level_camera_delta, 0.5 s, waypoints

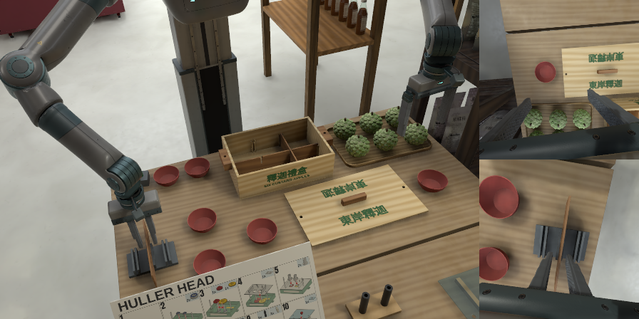R -337 913 716, 0 100 0, -96 -1 -29, 30. L 471 743 955, 0 100 0, -93 0 -36, 128. Base. Camera 1692, -5 66 75, 100 8 0

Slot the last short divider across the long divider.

R500499500500500500470 B500500500
